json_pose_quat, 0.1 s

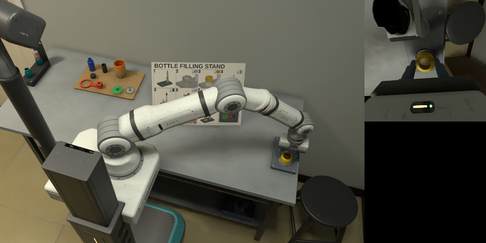R 373 -614 55, 0 0 -100, 2 -100 0, 48. Base. Camera -490 -409 1246, 59 19 -78, 31 -95 1
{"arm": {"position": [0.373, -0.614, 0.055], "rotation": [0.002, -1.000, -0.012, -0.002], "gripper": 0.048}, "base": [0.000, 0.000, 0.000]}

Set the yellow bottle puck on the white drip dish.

{"arm": {"position": [0.373, -0.614, 0.049], "gripper": 0.042}}
